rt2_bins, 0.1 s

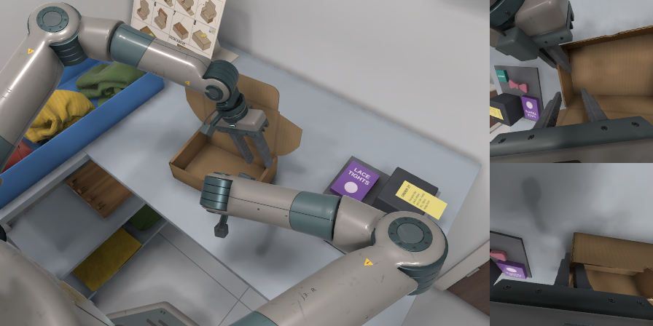R 568 -111 35, 57 2 -82, -4 100 -1, 8. L 625 -79 95, 8 -33 -94, -4 94 -34, 50. Base. Camera 157 -362 828, 49 34 -81, 54 -84 -3

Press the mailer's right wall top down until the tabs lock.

0 128 128 128 128 128 128 253 128 128 120 128 128 128 155 128 128 128
